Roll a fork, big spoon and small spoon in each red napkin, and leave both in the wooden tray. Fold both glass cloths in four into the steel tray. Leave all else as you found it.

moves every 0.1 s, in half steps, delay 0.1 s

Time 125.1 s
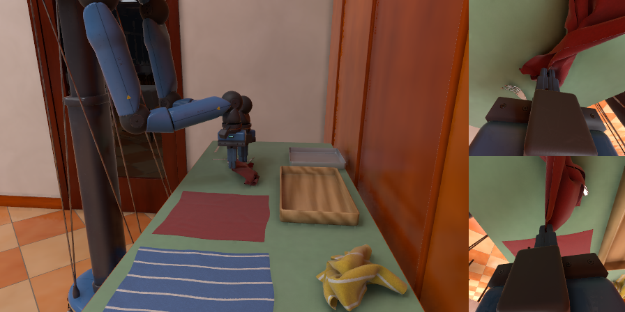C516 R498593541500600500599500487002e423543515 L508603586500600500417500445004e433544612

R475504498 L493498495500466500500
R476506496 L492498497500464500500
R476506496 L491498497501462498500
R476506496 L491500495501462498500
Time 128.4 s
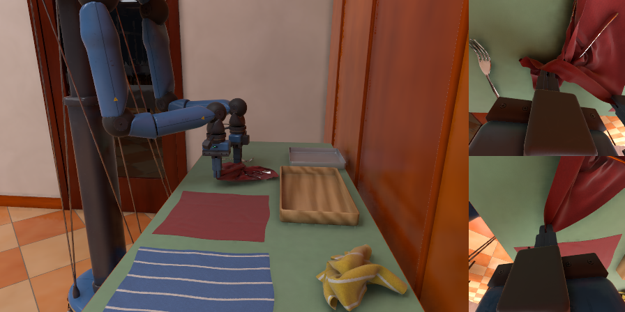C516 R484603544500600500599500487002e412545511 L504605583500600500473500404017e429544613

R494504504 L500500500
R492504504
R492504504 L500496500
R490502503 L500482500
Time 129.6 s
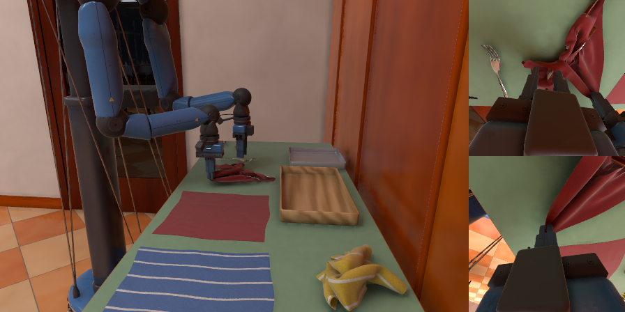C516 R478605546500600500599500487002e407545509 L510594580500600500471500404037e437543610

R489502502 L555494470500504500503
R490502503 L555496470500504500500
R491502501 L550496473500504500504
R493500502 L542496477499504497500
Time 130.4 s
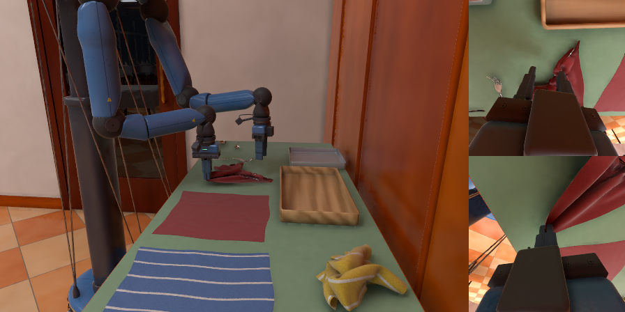C516 R475606547500600500599500487002e405545508 L527593571500600500466500406044e453538603

hold
hold
hold
hold
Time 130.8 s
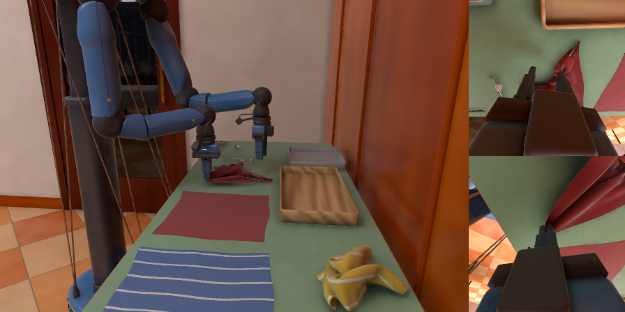C516 R475606547500600500599500487002e405545508 L527593571500600500466500406044e453538603

hold
R500510500
R500518500500500500513
R500512500
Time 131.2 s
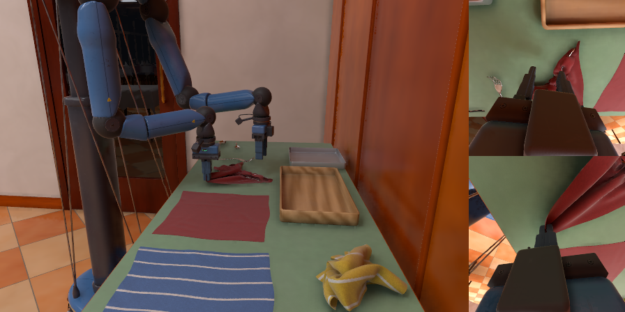C516 R475607547500600500599500487002e405545508 L527593571500600500466500406044e453538603

hold
hold
hold
hold
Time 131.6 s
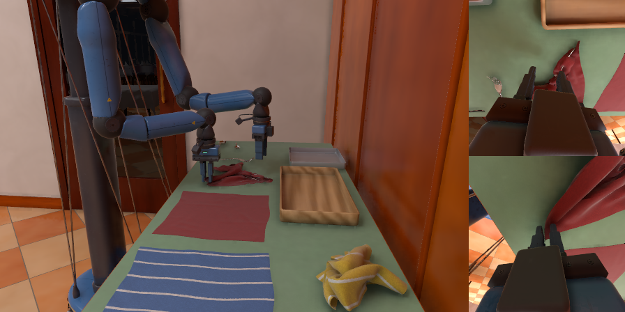C516 R475608547500600500599500487015e405545508 L527593571500600500466500406044e453538603

R500500500500500500515
hold
hold
hold
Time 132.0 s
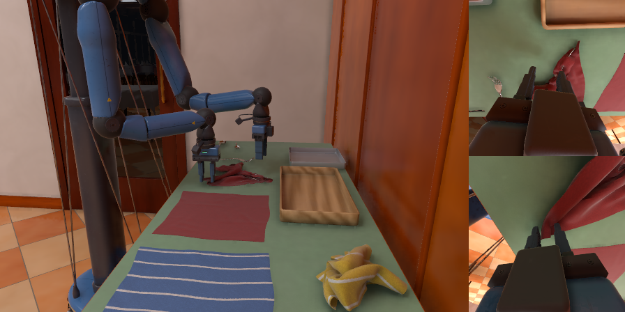C516 R475608547500600500599500487030e405545508 L527593571500600500466500406044e453538603

R500496500
R503480497 L495500507500502500500
R507462492 L490498518
R514452490 L481498531500506500500
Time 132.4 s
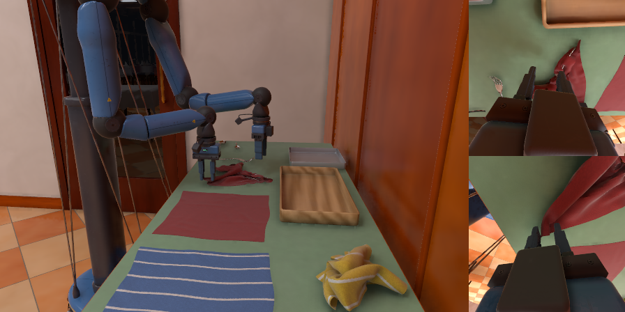C516 R476604546500600500599500487030e406545508 L526593573500600500466500406044e452539604

R520452490 L471496541500508500500
R528466493500498500500 L465496547500510500500
R534482495500492500500 L463496551500512500500
R541490497500486500500 L459498549502512501500
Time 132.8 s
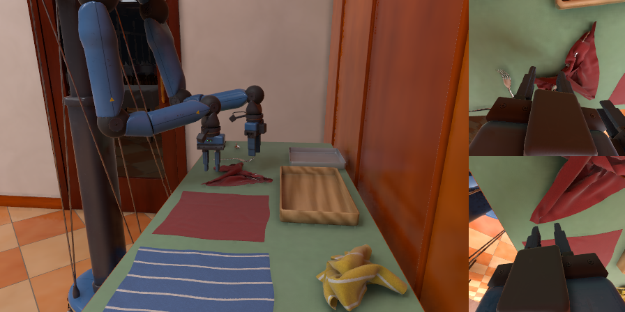C516 R482597544500600500599500490030e410545510 L518592583500600499458500409044e443542609

R550490496500482500500 L459498545502510501500
R557492495498476499500 L460498537500510500500
R561494496498472499500 L462498525500510500500
R563494497500468500500 L462500512502508501500
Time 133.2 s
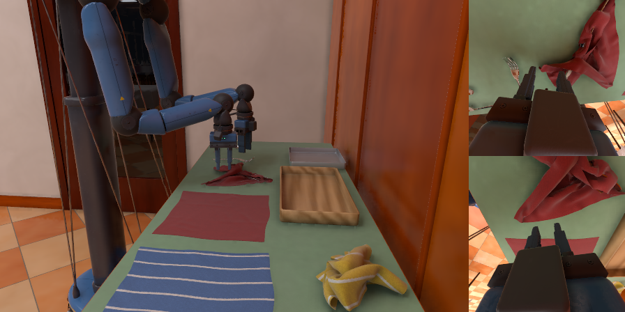C516 R493595543500600500600500505030e417544513 L510592590501600500452500412044e435544612

R565494497500466500500 L463502504502508501504
R563494497500466500500 L462502499499508502500
R560496498501466498500 L463502498499506502500
R555498500501468498500 L461504497500506500500
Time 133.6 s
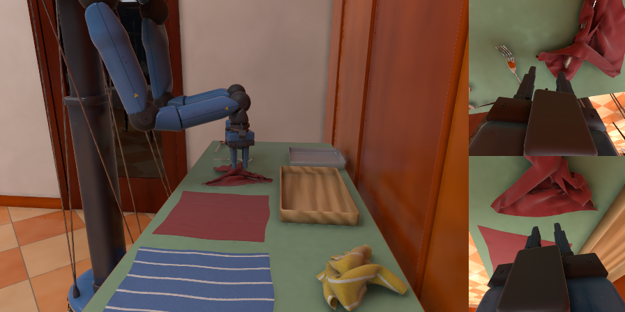C516 R507594542499600500595501530030e430541517 L502592591500600500447500415044e427545614

R550498503500470500500 L460506494500508500508
R546500508500470500500 L462506493500508500500
R544504513501470498500 L466504494500506500500
R543510522501468498500 L468504495500504500500
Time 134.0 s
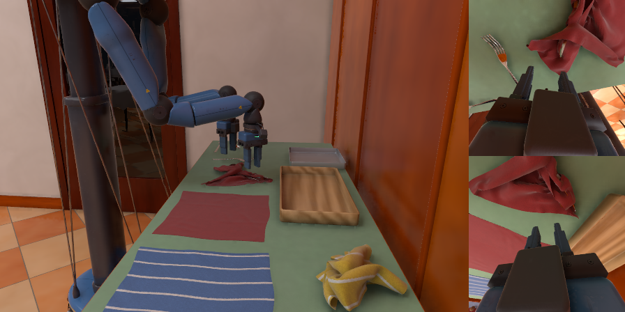C516 R518594544499600500585500552030e441538520 L493593590500600500442500419052e420545617

R543514530498466499500 L470504494500504500504
R540514531498468499500 L477504494500504500500
R536514532501472498500 L484502497499504502500
R531512528503476499500 L492500499
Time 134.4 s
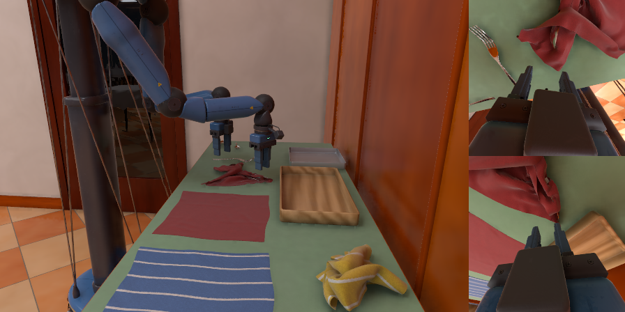C516 R527598550500600499569501572030e451532524 L488594589500600500439500420056e414544619

R522508521500482500500 L496500499500500500500
R511504510500490500500
L500500500
hold
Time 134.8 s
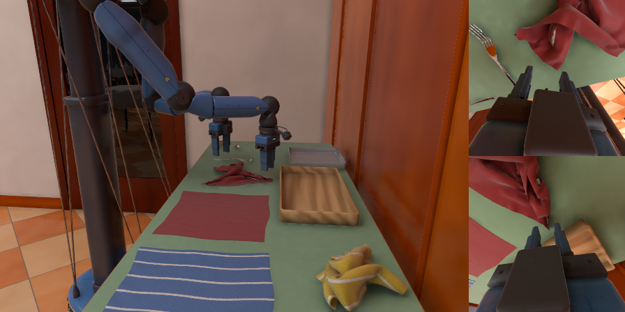C516 R531600554499600500561500580030e457528527 L487594589500600500439500421056e414544620

hold
R500506500 L498510499500502500500
R501514498500502500495 L496522499500504500500
R503518499 L492530497500506500500
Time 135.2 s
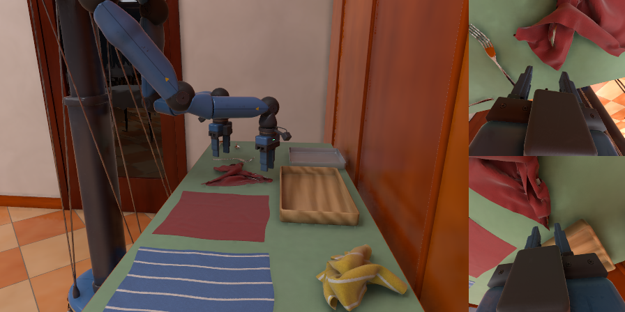C516 R531600554500600500561500579030e457528527 L487596589500600500438500421056e414544620

R502522501501502498500 L491536497500506500500
R500524500 L491540497500506500500
R499526497500502500500 L491540497500508500500
R501524498500504500500 L491536497500508500500
